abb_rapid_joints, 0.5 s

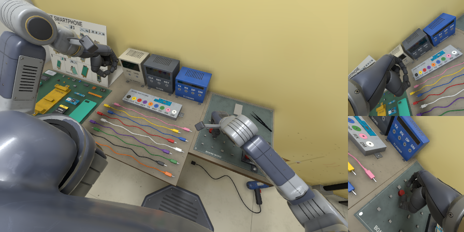R joints 31 41 -82 111 16 -84 45, 441 -19 26, 2 1 -100, 95 31 2, 14, tips 18 27 106, 17 68 108, 7 43 74, -10 40 66, -21 39 59. L joints 88 73 -49 113 77 -98 13, 390 394 236, 0 0 -100, -100 0 0, 0, tips 17 -39 104, 20 -54 107, 7 -45 61, -10 -44 55, -22 -43 50. Torso joints 519. Base. Camera 99 28 566, 52 21 -83, 37 -93 0
T_ROB_R: MoveAbsJ [31.5,41.0,-81.6,111.2,16.1,-84.3,44.8], vmax, fine, tool0;
T_ROB_R: g_MoveTo 13.8;
T_ROB_R: Set_thumb [17.8,26.7,106.5];
T_ROB_R: Set_index [17.2,67.5,107.6];
T_ROB_R: Set_middle [6.6,43.3,73.6];
T_ROB_R: Set_ring [-9.7,40.5,65.9];
T_ROB_R: Set_little [-21.5,38.9,59.4];
T_ROB_L: MoveAbsJ [87.9,72.7,-49.0,113.1,77.1,-97.9,12.7], vmax, fine, tool0;
T_ROB_L: g_MoveTo 0.0;
T_ROB_L: Set_thumb [17.3,-39.0,104.1];
T_ROB_L: Set_index [20.4,-54.0,107.3];
T_ROB_L: Set_middle [6.8,-45.4,60.8];
T_ROB_L: Set_ring [-9.7,-43.6,54.6];
T_ROB_L: Set_little [-22.1,-42.6,49.6];
Set_torso [518.7];
Set_base [0.0,0.0,0.0];

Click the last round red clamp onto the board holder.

T_ROB_R: MoveAbsJ [33.8,38.2,-84.7,109.2,13.2,-80.6,44.2], vmax, fine, tool0;
T_ROB_R: Set_thumb [17.3,26.3,106.5];
T_ROB_R: Set_index [17.1,67.4,107.5];
T_ROB_R: Set_middle [6.6,43.1,72.8];
T_ROB_R: Set_ring [-9.7,40.2,65.4];
T_ROB_R: Set_little [-21.3,38.9,59.5];
T_ROB_L: g_MoveTo 0.1;
T_ROB_L: Set_thumb [21.5,-59.4,91.1];
T_ROB_L: Set_index [24.1,-35.5,93.2];
T_ROB_L: Set_middle [6.8,-44.4,63.1];
T_ROB_L: Set_ring [-10.6,-42.9,55.8];
T_ROB_L: Set_little [-21.4,-41.6,51.1];
Set_base [-0.1,0.0,0.0];
